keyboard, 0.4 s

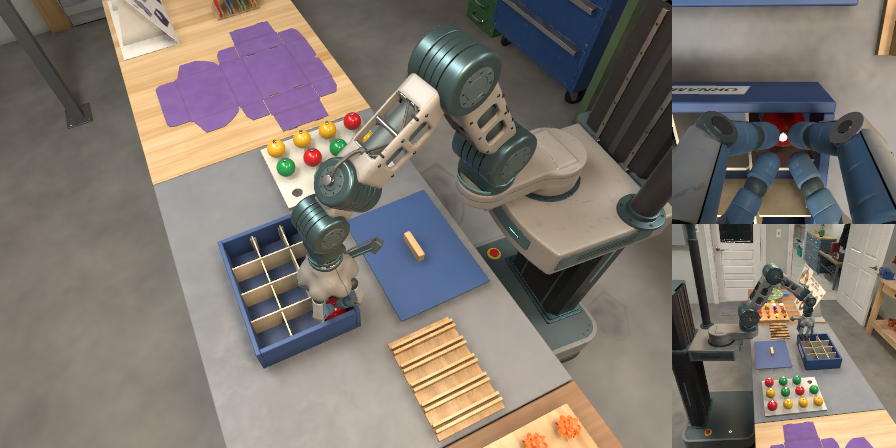R -63 843 410, 0 100 0, -36 0 -93, 18, tips 0 -19 157, 19 0 157, 0 18 157, -18 0 157. Base. Camera 931, -5 82 57, 100 7 0

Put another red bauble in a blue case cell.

> a11 r28 w68 thumb 0 0 1 middle 0 1 1
